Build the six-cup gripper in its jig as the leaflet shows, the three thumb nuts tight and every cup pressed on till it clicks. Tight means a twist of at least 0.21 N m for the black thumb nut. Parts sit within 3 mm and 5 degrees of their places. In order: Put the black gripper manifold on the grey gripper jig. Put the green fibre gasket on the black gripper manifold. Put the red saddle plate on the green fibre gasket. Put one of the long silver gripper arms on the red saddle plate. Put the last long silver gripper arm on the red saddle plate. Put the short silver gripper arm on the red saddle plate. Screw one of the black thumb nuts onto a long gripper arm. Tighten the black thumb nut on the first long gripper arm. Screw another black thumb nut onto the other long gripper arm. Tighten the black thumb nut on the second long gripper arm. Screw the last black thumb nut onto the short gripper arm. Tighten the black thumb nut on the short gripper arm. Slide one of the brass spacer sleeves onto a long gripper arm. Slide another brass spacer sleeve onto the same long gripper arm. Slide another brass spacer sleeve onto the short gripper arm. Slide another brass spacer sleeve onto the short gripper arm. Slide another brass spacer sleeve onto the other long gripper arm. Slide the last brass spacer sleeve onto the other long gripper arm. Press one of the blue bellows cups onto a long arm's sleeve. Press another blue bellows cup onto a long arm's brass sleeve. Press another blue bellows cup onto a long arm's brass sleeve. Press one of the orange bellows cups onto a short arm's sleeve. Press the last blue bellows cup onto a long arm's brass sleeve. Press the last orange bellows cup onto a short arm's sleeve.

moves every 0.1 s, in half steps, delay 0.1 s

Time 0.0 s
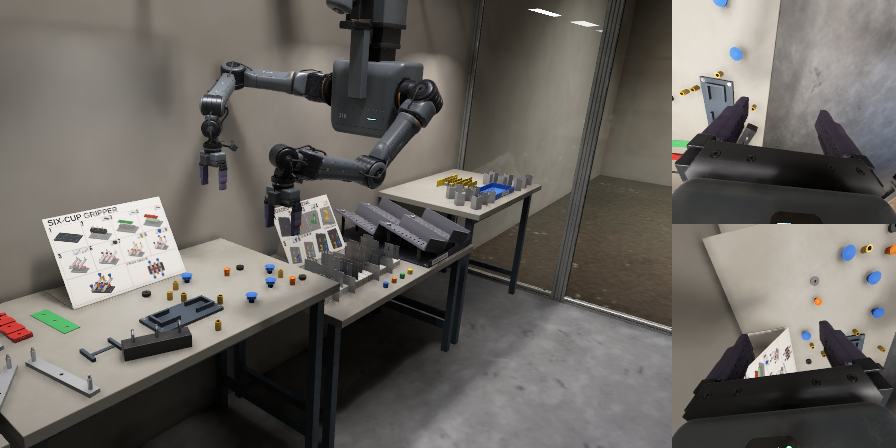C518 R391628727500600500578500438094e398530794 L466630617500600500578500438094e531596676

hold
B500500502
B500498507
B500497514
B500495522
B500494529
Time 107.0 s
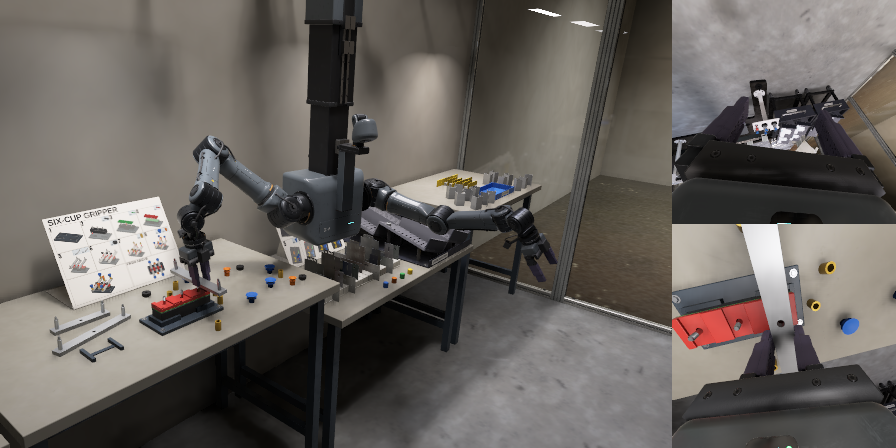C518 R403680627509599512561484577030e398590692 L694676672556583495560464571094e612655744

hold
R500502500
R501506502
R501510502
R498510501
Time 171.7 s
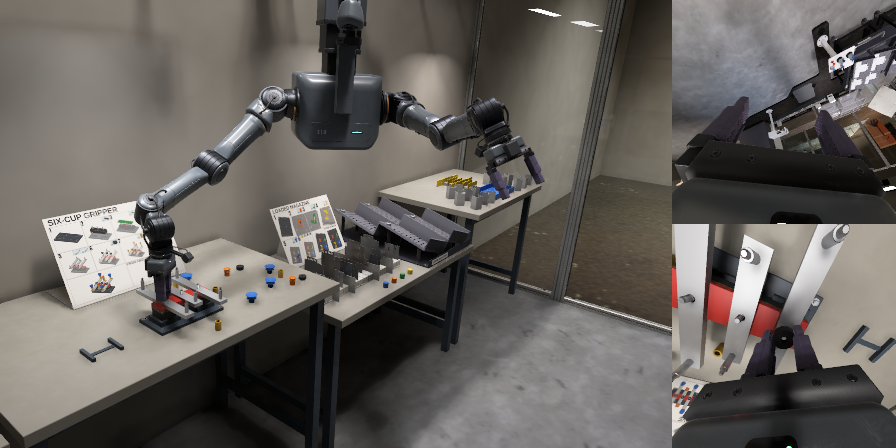C518 R379684607500600500472500404028e401601680 L624581575545583466588464529094e592561680

R501502502500590500500e527538518
R501502502500550500500
R501502502500516500500
hold
hold
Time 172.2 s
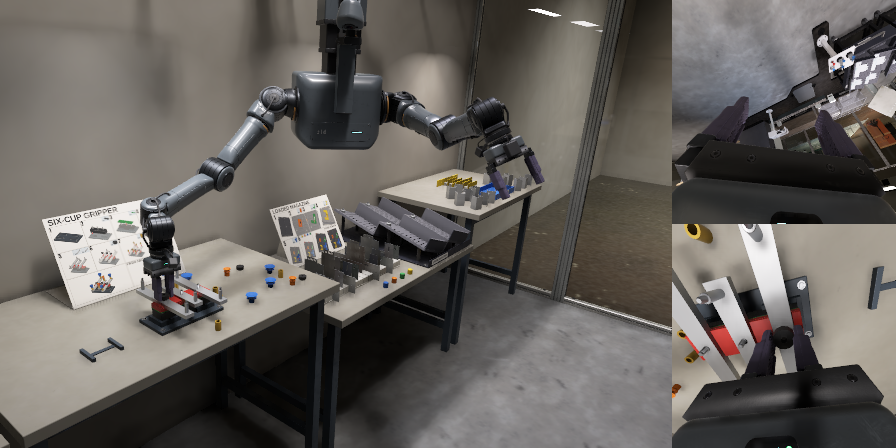C518 R380684607500600500434500425028e404606682 L624581575545583466588464529094e592561680

R501502502500498500510
hold
hold
hold
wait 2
R499498498500486500500e503502501
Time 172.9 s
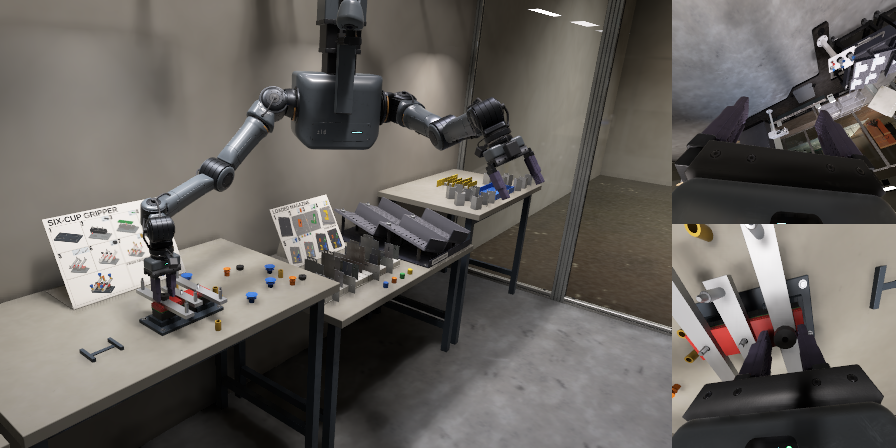C518 R380685607500600500434500425038e404606683 L624581575545583466588464529094e592561680

R499500498500448500500
R500500500500414500500
R499498498500400500500
R500498500500398500500
R500500500500398500500
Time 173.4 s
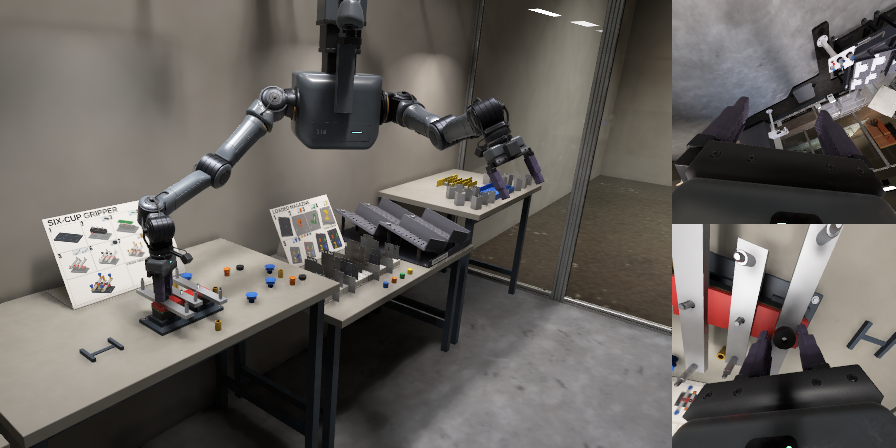C518 R379685607500600500495500400038e402602681 L624581575545583466588464529094e592561680

R500500500500398500500
R500500500500398500500
R500500500500398500500
R500500500500398500500
R500498500500400500500
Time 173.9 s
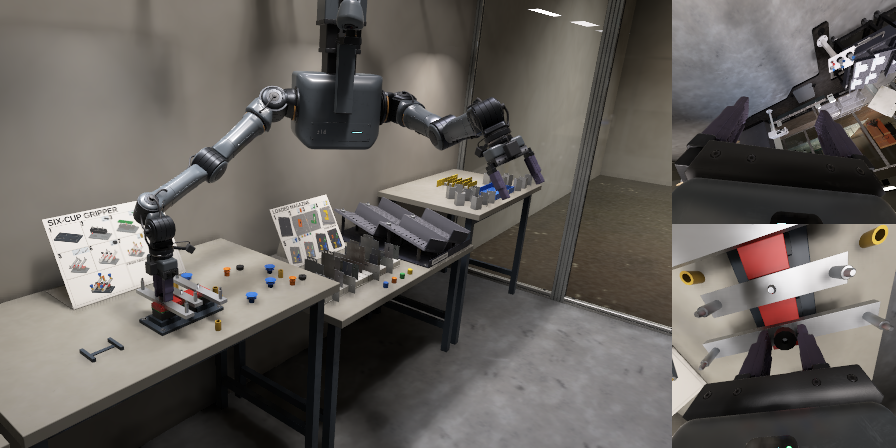C518 R380685607500600500580500440038e399597678 L624581575545583466588464529094e592561680

R500498500500400500500
R500500500500398500500
R500500500500398500500
R500500500500398500500
R500500500500398500500
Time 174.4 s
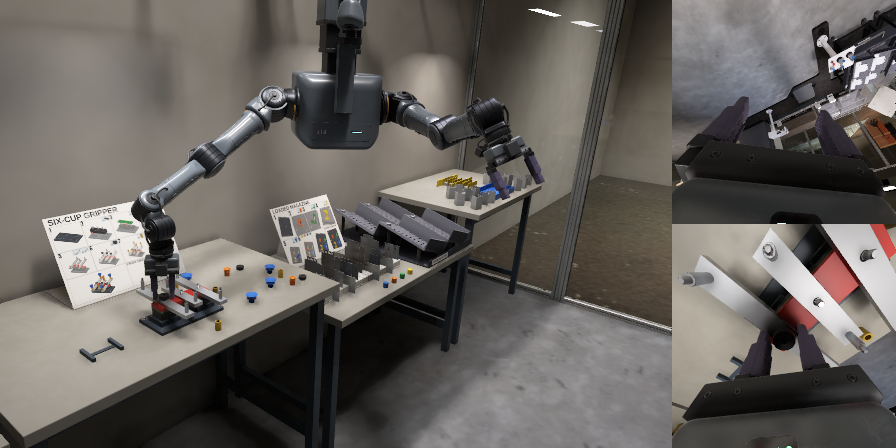C518 R379685607500600500591500542038e398592675 L624581575545583466588464529094e592561680

R500500500500398500500
R500500500500398500500
R500498500500398500500
R500500500500398500500
R499500498498400501500
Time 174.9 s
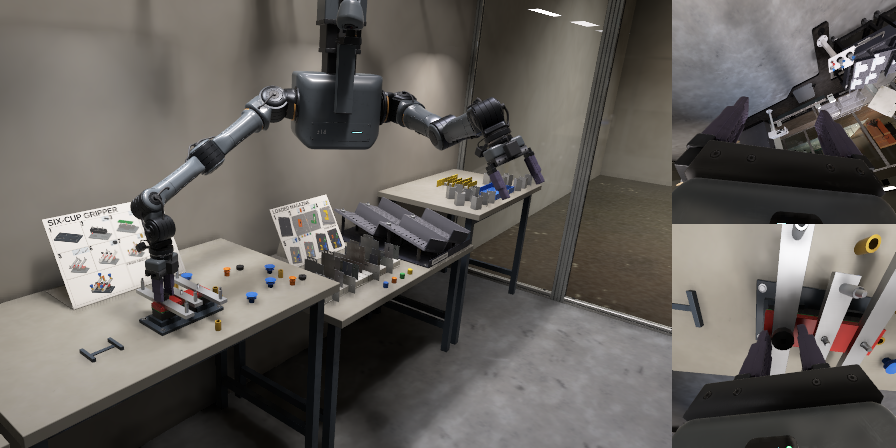C518 R380685607501600500524500597038e398590674 L624581575545583466588464529094e592561680

R500500500498400501500
R500500500500398500500
R499500498500398500500
R499500498500398500500
R500500500500398500500
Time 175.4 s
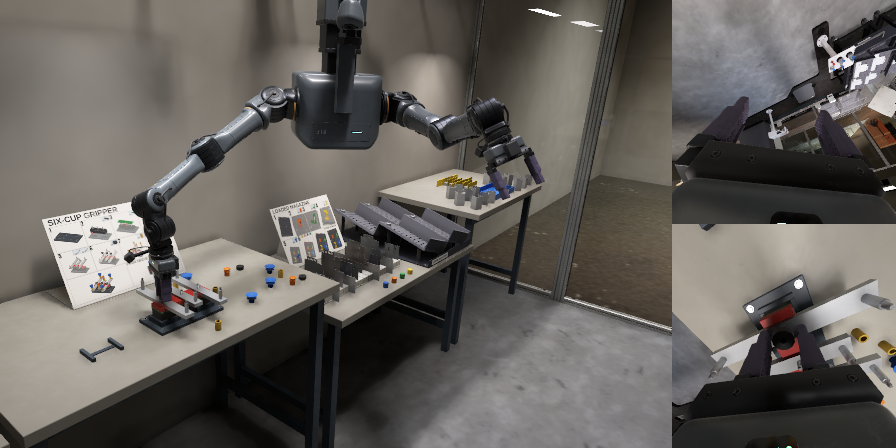C518 R379685607501600500433501574038e398587672 L624581575545583466588464529094e592561680

R500500500498398501500
R500500500498398501500
R499500503500398500500
R502498499500398500500
R502498499500400500500
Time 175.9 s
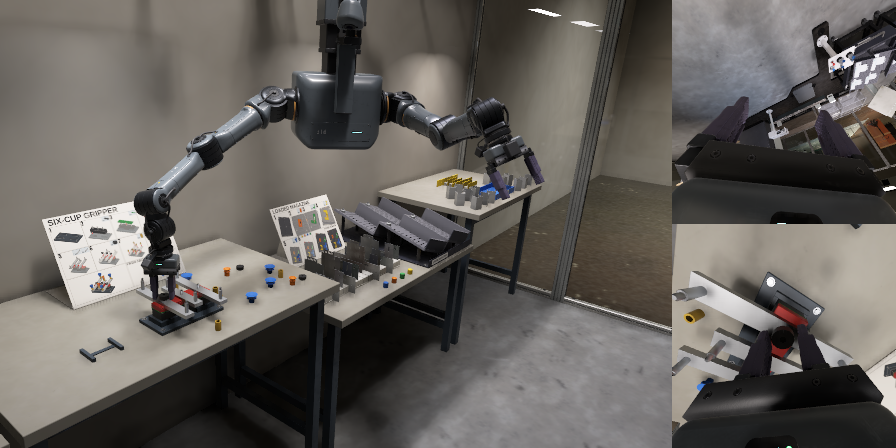C518 R379685607500600500401500485038e398585671 L624581575545583466588464529094e592561680

R500500500500400500500
R500500500500412500500
R500500500500450500500
hold
R500500500500498500500
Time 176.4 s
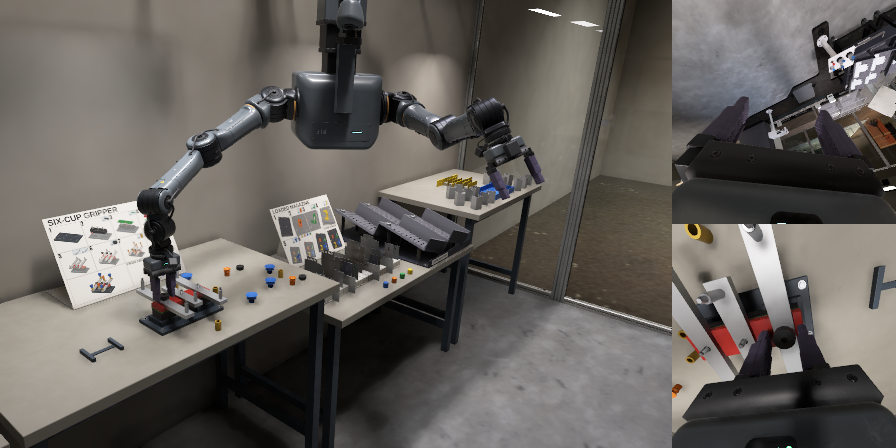C518 R380685607501600500434500425038e398583670 L624581575545583466588464529094e592561680

hold
hold
R500500500500500500462
hold
hold
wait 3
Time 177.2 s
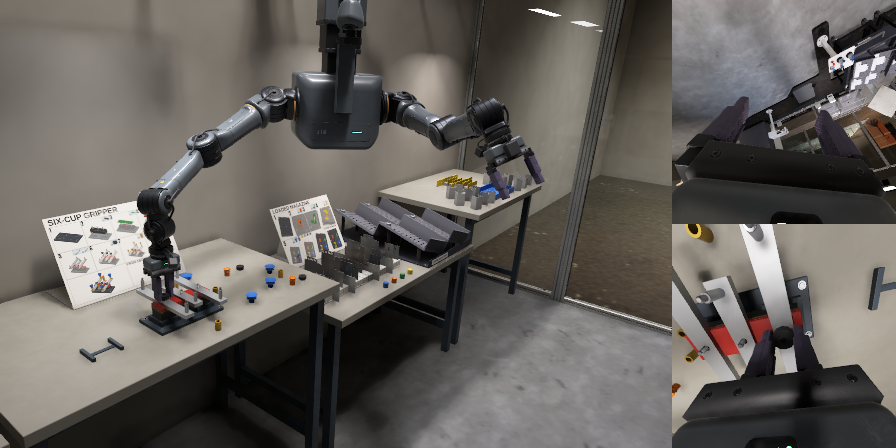C518 R380685607501600500435500424028e398583670 L624581575545583466588464529094e592561680

R500500500500514500500
R500500500500554500500
R500500500500588500500
R500500500500600500500
R500500500500604500500
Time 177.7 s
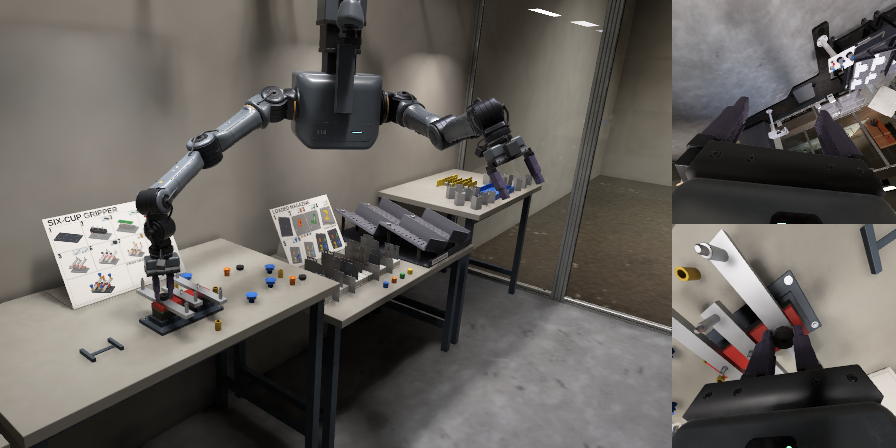C518 R380685607500600500407500462028e398584670 L624581575545583466588464529094e592561680

R500500500500604500500
R498500501500604500500
R498500501500604500500
R498500501500602500500
R498500501502602499500
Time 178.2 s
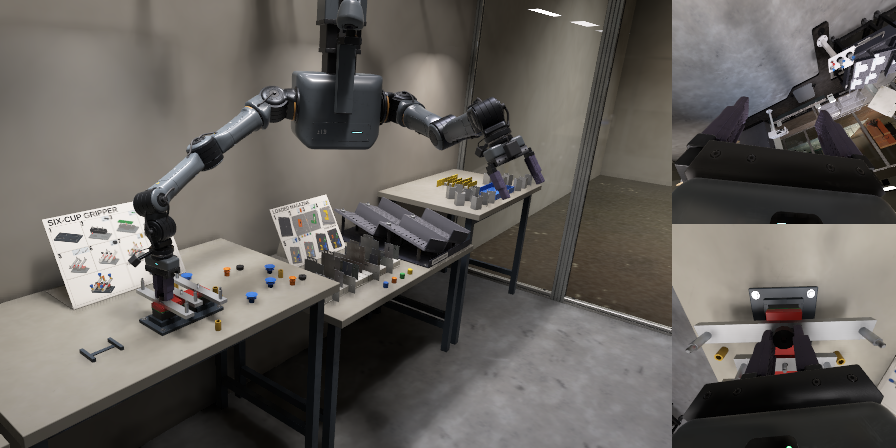C518 R380685607500600499424501565028e397587672 L624581575545583466588464529094e593561680

R498500501502604499500
R498500501500604500500
R498500501500604500500
R498500501500604500500
R498502501500602500500
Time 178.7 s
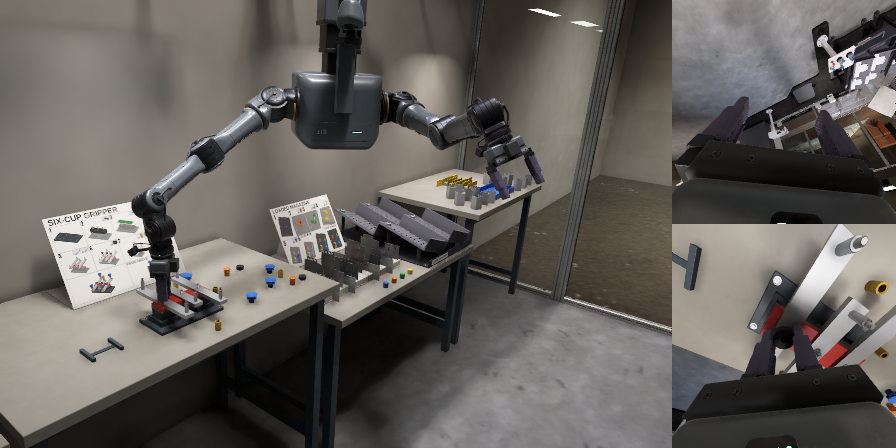C518 R380685607500600499504501600028e398588673 L624581575545583466588464529094e593561680

R498502501500602500500
R496502502502604499500
R497502504502604499500e502516508
R499502503500604500500
R499502503500604500500
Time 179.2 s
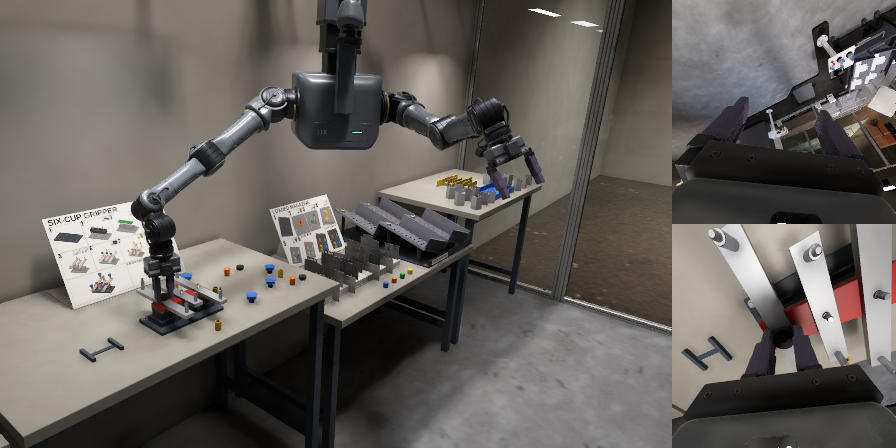C518 R380685606500600500586500551028e398591674 L624581575545583466588464529094e593561680

R499502503502604499500
R499502503502602499500
R499502503500602500500
R499502503500604500500
R499502503500604500500
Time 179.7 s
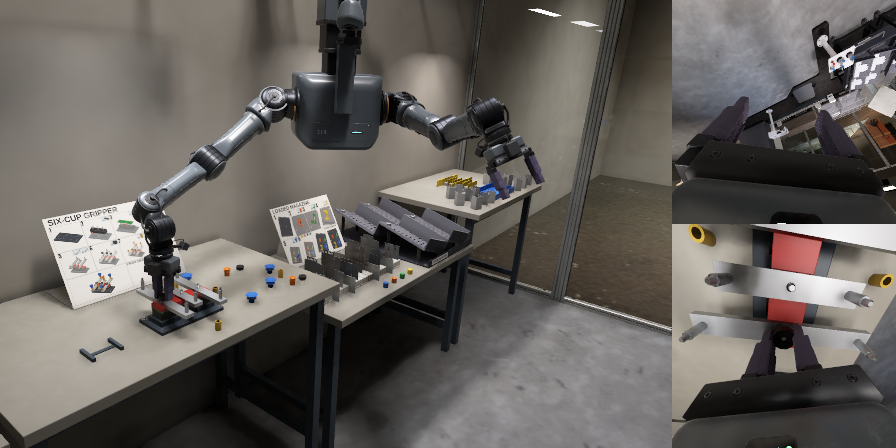C518 R380685606500600499590500456028e399595677 L624581575545583466588464529094e592561680

R499502503499604498500
R499502503499602498500
R501502502502602499500
R501502502502604499500
R501502502500604500500
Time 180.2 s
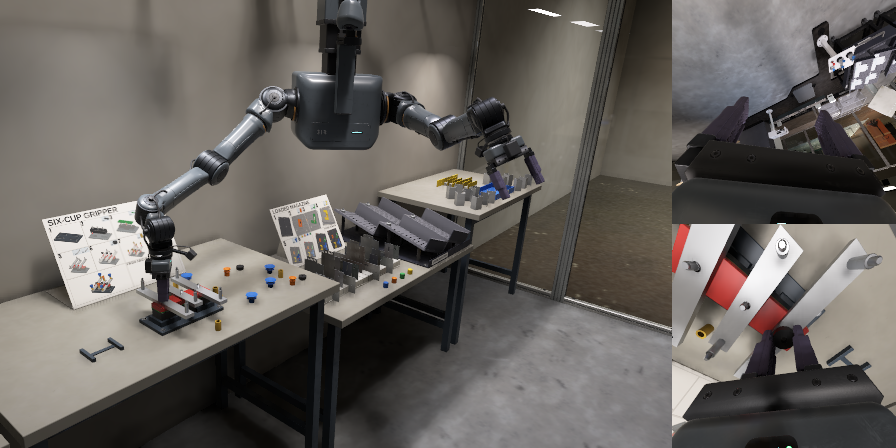C518 R379685607500600500512500401027e400599679 L624581575545583466588464529094e592561680

R501502502500602500500
R502502499500602500500e527536518
R500502500500590500500e538546522
R501502502500552500500
hold
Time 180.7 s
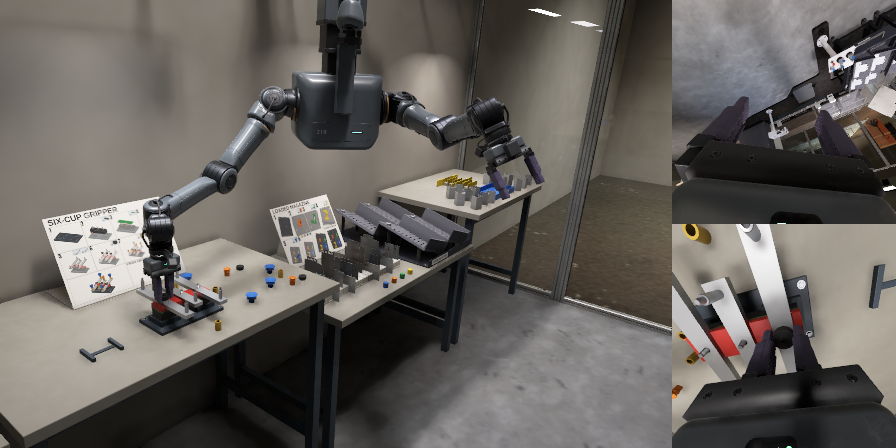C518 R379685607500600500428500430027e407609684 L624581575545583466588464529094e593561680

hold
R501502502500500500511
hold
hold
hold
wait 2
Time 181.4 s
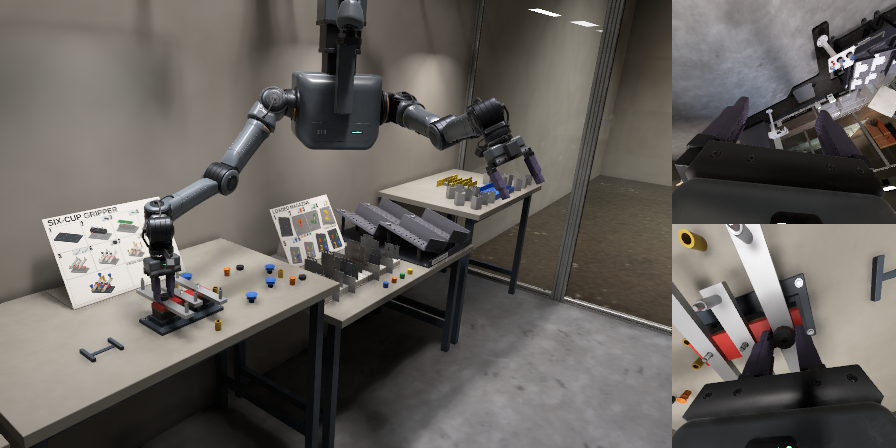C518 R379685607500600500428500431038e408610684 L624582575545583466588464529094e592561680

R501498497500498500500
R501498497500468500500e501498497
R499500498500426500500
R500500500500404500500
R497498499500398500500
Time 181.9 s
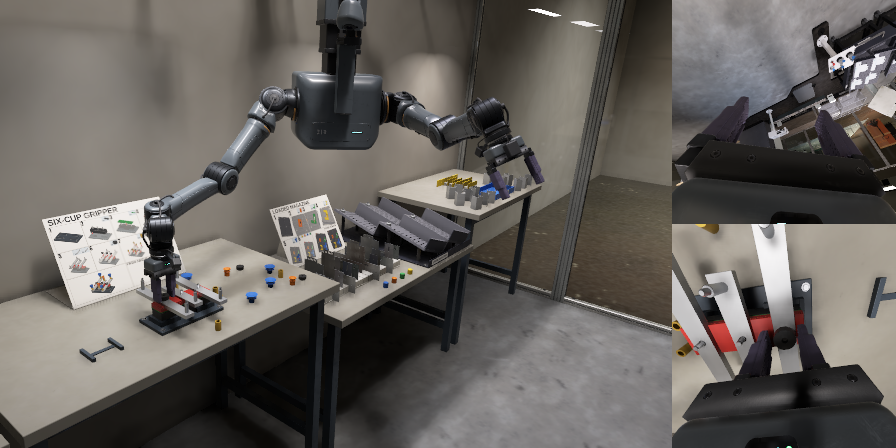C518 R380685607500600500449500414038e407608683 L624581575545583466588464529094e592561680

R500500500500398500500
R500500500499398498500
R500500500499400498500
R500498500500400500500
R502498499500398500500
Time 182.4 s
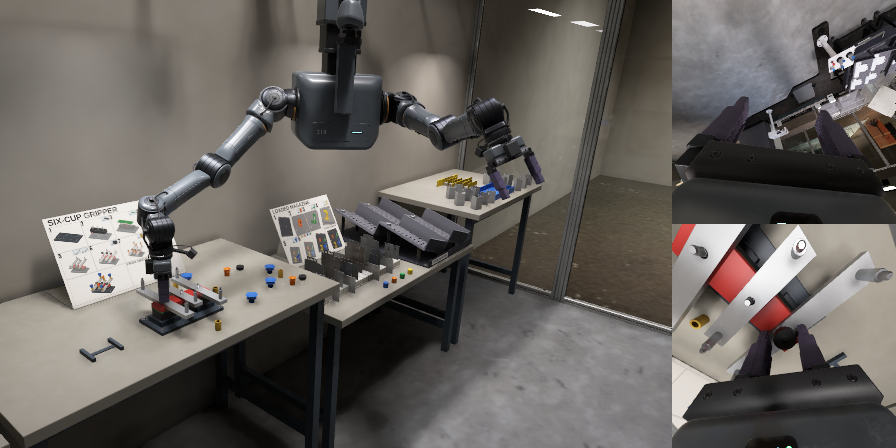C518 R379685607500600499552499415038e401600680 L624581575545583466588464529094e592561680

R500500500500398500500
R500500500500400500500
R500500500500398500500
R500500500500398500500
R498500501500398500500
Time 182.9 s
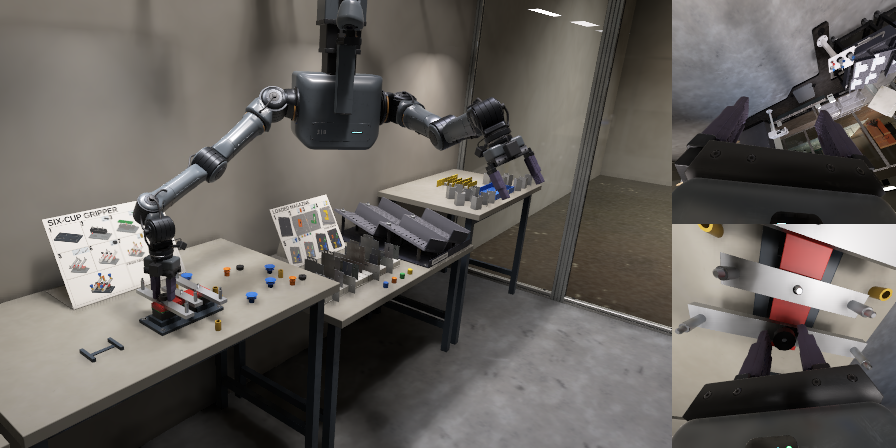C518 R380685607500600500600500496038e399595677 L624581575545583466588464529094e592561680

R500500500500398500500
R500500500500398500500
R500498500498398501500
R500498500498398501500
R501500502500398500500
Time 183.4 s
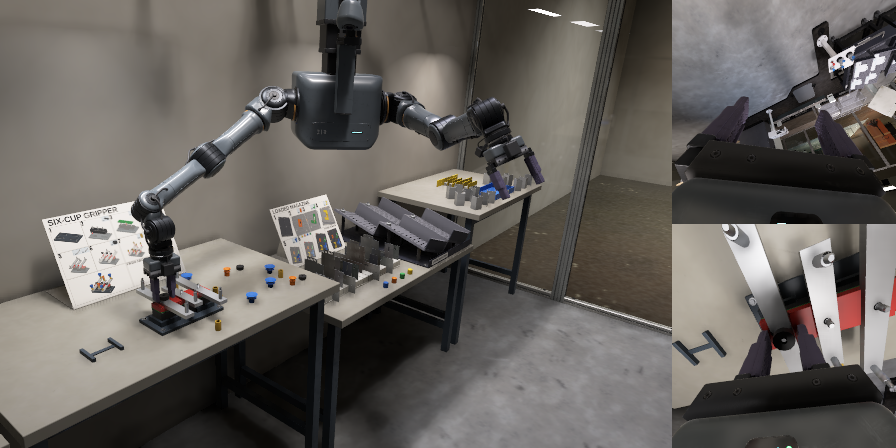C518 R379685607500600499566500575038e398592675 L624581575545583466588464529094e593561680

R502500499500400500500
R499500498500400500500
R498500501500398500500
R499500498498398501500
R500500500498398501500
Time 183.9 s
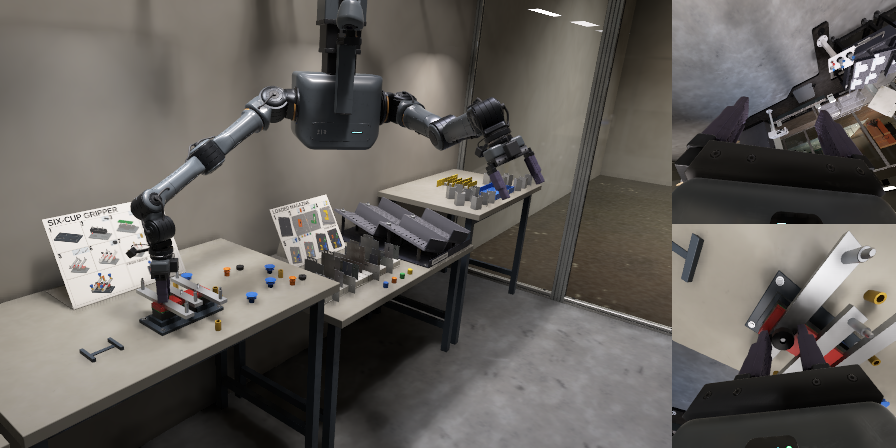C518 R379685607501600500466500594038e398589673 L624581575545583466588464529094e592561680

R502500499500398500500
R500500500501398502500
R500500500500398500500
R500500500500398500500
R499498498498398501500
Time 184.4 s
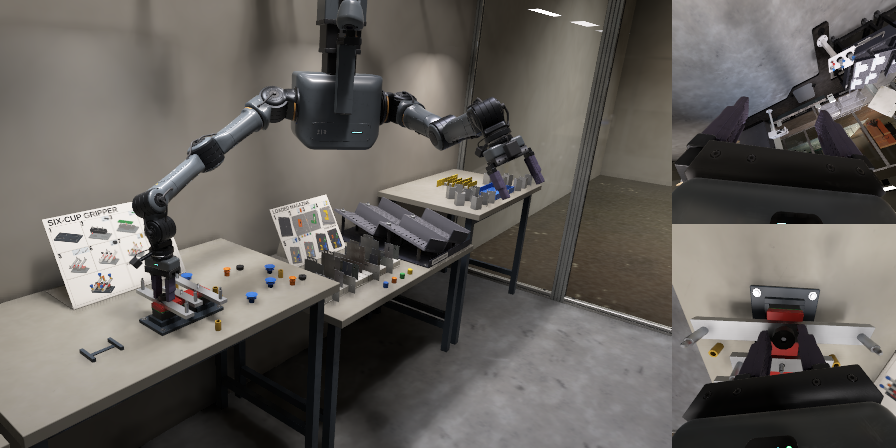C518 R380685607500600500406500533038e398587671 L624581575545583466588464529094e592561680

R500498500498398501500
R499500503500400500500
R500502500500400500500
R499500498500430500500
R500500500500472500500
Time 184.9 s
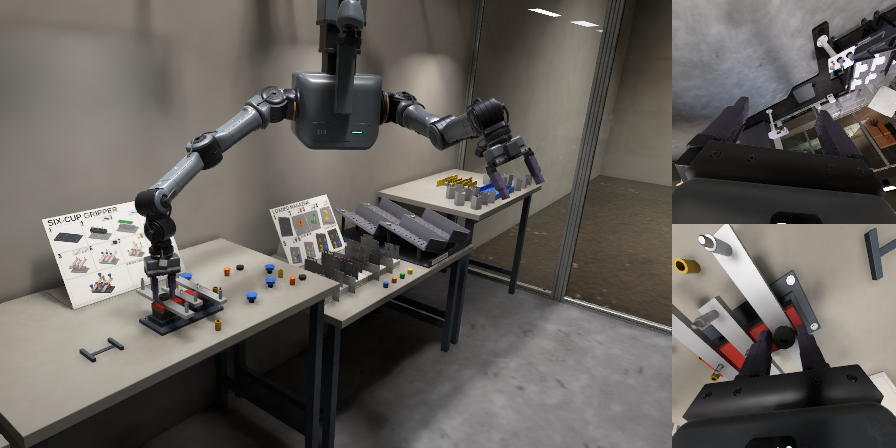C518 R380685607500600499420500440038e397585671 L624581575545583466588464529094e592561680

hold
hold
R500500500500500500462
hold
hold
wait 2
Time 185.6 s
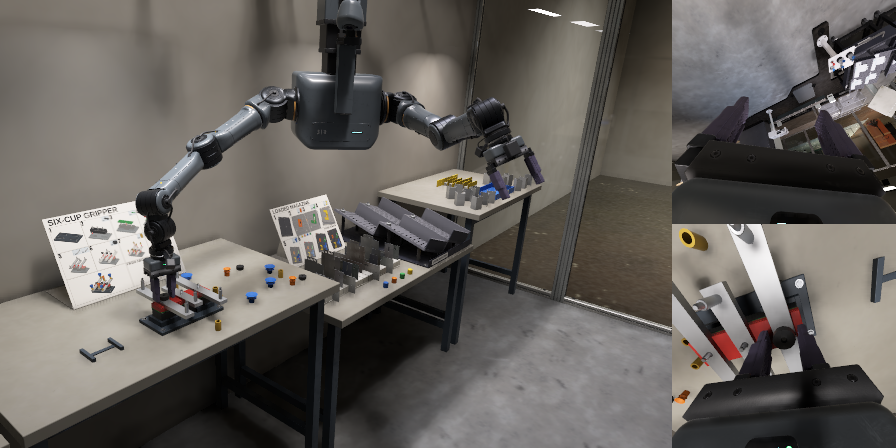C518 R380685607500600499428500430029e397585671 L624581575545583466588464529094e592561680

hold
R500500500500502500500
R500500500500532500500
R500500500500574500500
R500500500502598499500
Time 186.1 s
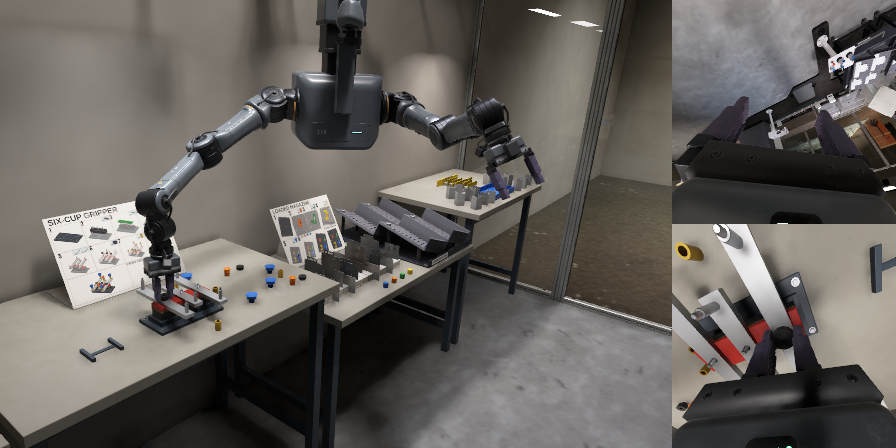C518 R380685607500600499412500453027e397585671 L624581575545583466588464529094e592561680

R500500500502604499500
R500500500500604500500
R500500500500604500500
R499500498500604500500
R497500499500604500500
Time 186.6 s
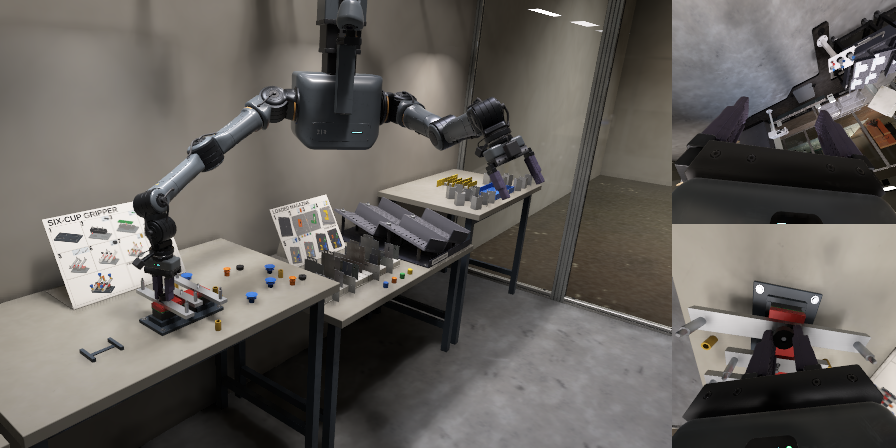C518 R380685607500600500412500548027e398587672 L624581575545583466588464529094e592561680

R497500499499604498500
R497500499500604500500
R497500499500604500500
R498500501500604500500
R496500502500604500500
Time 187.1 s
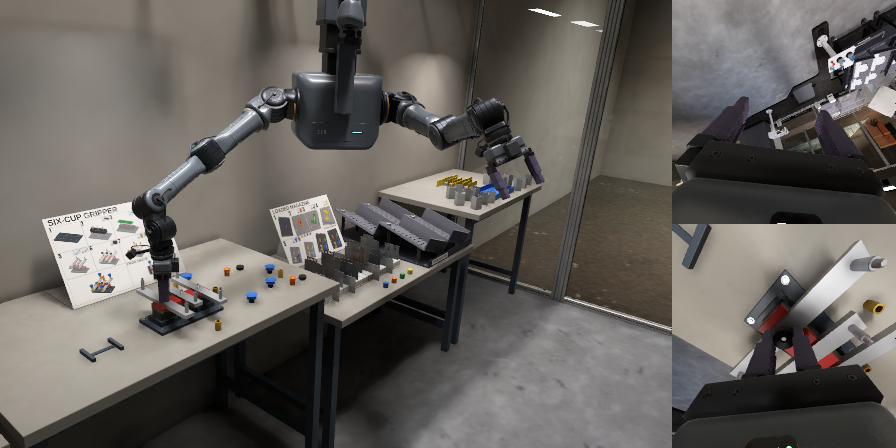C518 R380685607500600500493500600027e398589673 L624581575545583466588464529094e593561680

R496500502500604500500
R496500502500604500500
R496500502499604498500
R497500504499604498500
R497500504500604500500
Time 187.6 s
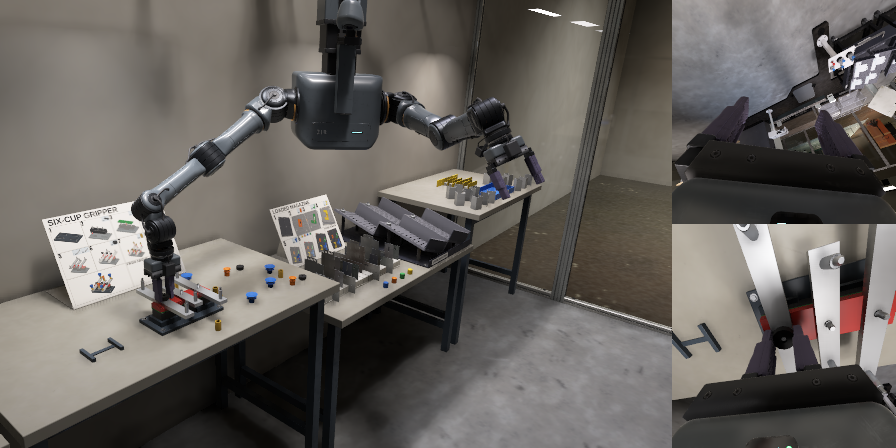C518 R380685606500600499574500567027e398591674 L624581575545583466588464529094e593561680

R499500503502604499500e504518512
R499500503502604499500
R499500503499604498500
R499500503499602498500
R500500504501604497500
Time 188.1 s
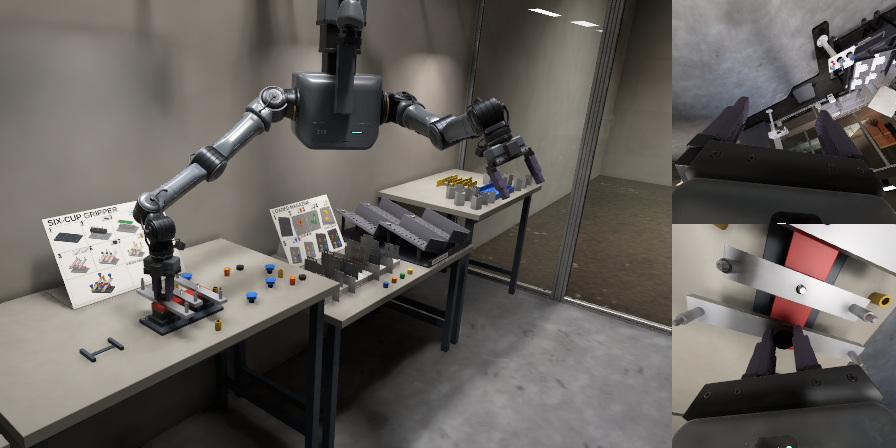C518 R380685606500600499596500474027e399596677 L624581575545583466588464529094e592561680

R500500504501604497500
R501500502499604498500
R501500502500604500500
R501500502499604498500
R501500502499602498500
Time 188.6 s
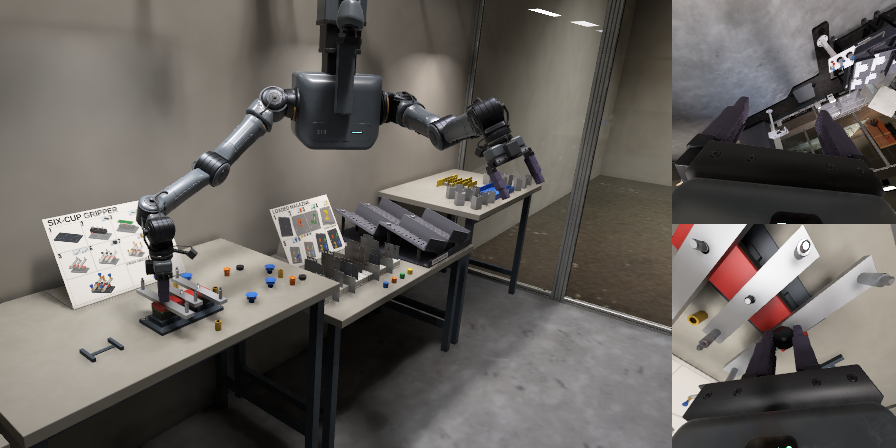C518 R379685607500600500530500405027e401600680 L624581575545583466588464529094e592561680

R501500502499604498500
R501500502499604498500
R502500499500602500500
R502500499500602500500e546546520
R500500500500572500500
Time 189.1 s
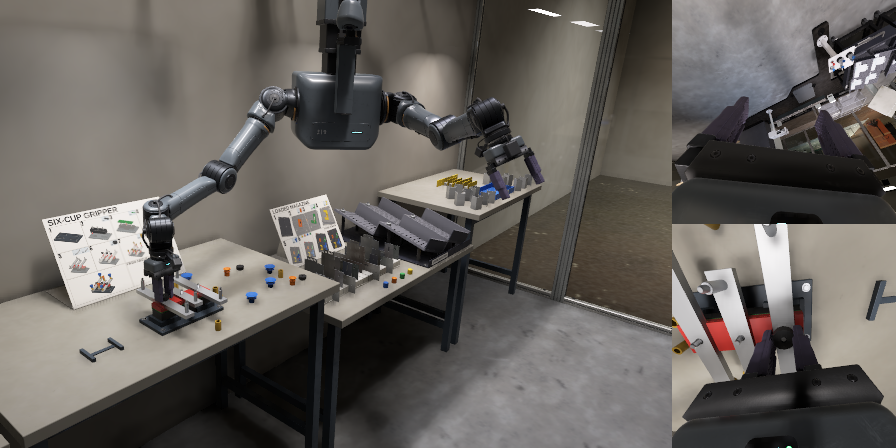C518 R379685607500600500436500423027e406608683 L624581575545583466588464529094e592561680

R500500500499530498500
R500500500
hold
R500500500500500500511
hold
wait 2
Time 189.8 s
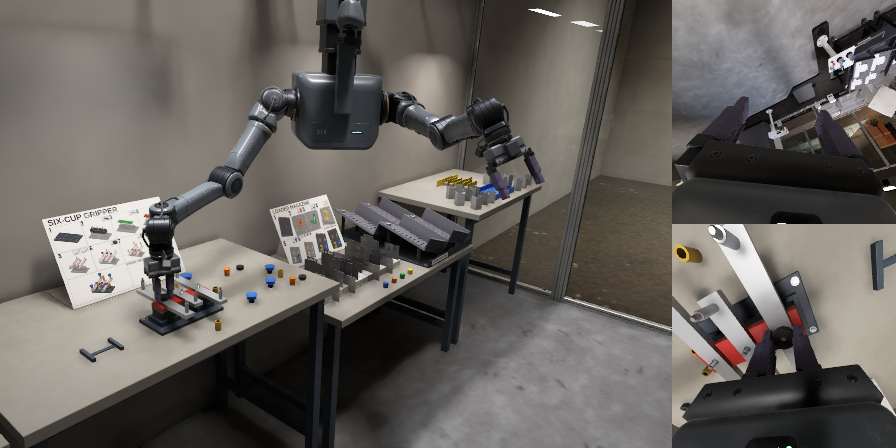C518 R380685607500600500420500440027e411613685 L624581575545583466588464529094e592561680

hold
hold
R500500500500498500500
R500500500500468500500
R499500498500426500500
R499498498500404500500
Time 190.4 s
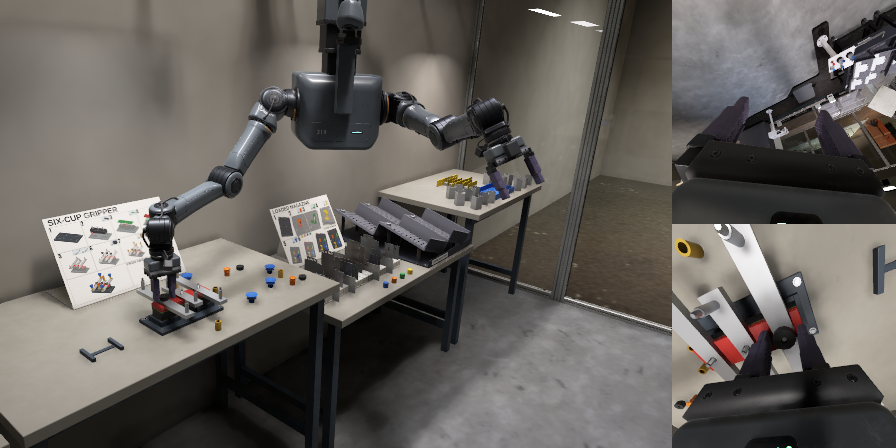C518 R380686607500600500433500426038e409611684 L624581575545583466588464529094e592561680

R500498500499400498500
R500500500499398498500
R500500500500398500500
R500498500500400500500
R500498500500400500500
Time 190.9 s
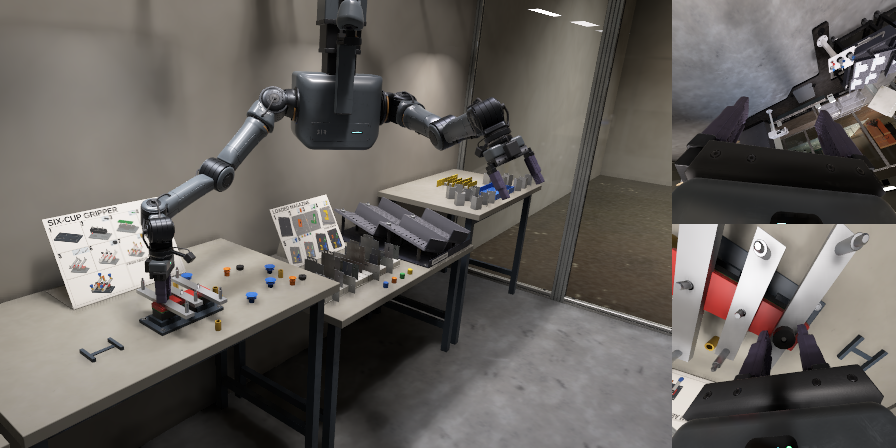C518 R380685607500600500523500403038e403604681 L624581575545583466588464529094e592561680

R500500500500398500500
R500500500500398500500
R500498500500400500500
R500498500500400500500
R499498498500430500500
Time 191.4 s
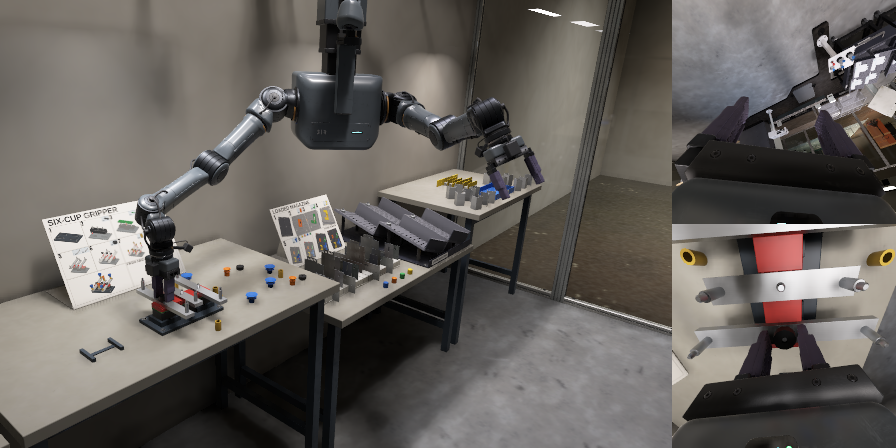C518 R380685607500600500594500465038e400598679 L624581575545583466588464529094e592561680

R500500500500472500500
hold
hold
R499500498500500500462
hold
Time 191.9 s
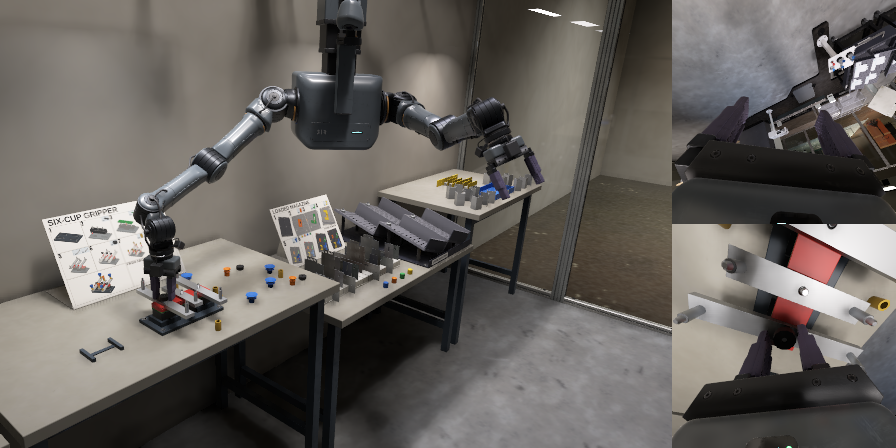C518 R379685607500600499599500486038e399597678 L624581575545583466588464529094e592561680

hold
hold
hold
hold
R498500501500502500500
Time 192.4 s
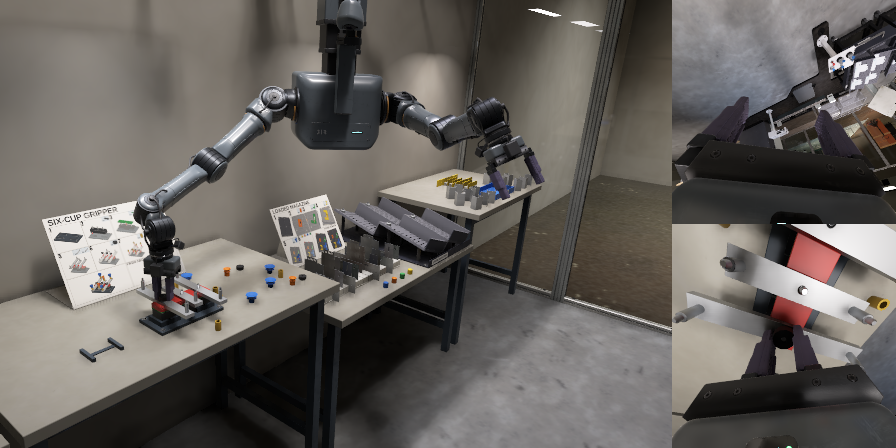C518 R380685607500600499599500487027e399597678 L624581575545583466588464529094e593561680

R498500501500528500500
R498500501500564500500
R500500500502584499500
R500500500502590499500
R500500500500590500500
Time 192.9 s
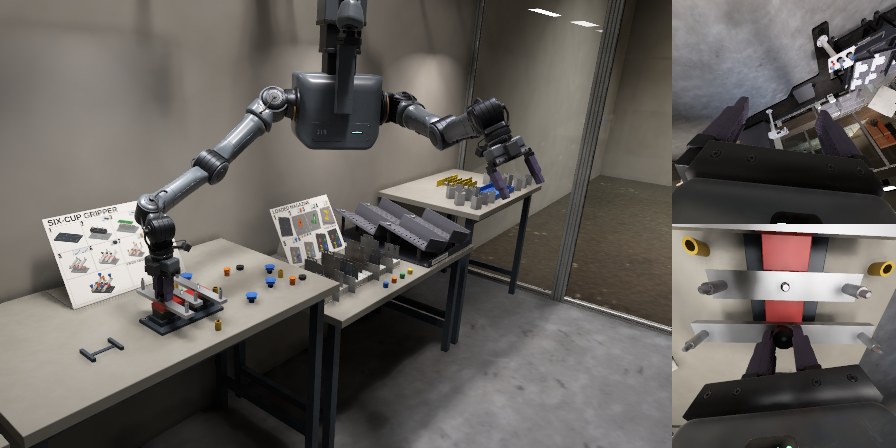C518 R380685607500600500581500441027e401600679 L624581575545583466588464529094e592561680

R500500500500590500500
R500500500500590500500
R500500500500590500500
R500500500499590498500
R500500500499590498500
